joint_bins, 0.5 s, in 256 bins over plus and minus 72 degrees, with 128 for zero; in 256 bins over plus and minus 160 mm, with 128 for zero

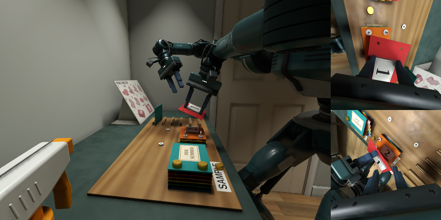R joints 111 61 -113 96 -47 83 -2, 415 -243 847, -27 48 -84, 44 -71 -55, 34. L joints 85 -2 -90 99 66 -83 -17, 377 -142 777, 29 -20 -94, 82 -45 35, 50. Torso joints 217. Base. Camera 578 390 887, -17 -96 -21, -98 17 0

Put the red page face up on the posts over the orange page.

139 141 123 146 99 114 158 79 122 116 127 98 149 120 124 104 128 128 128 128
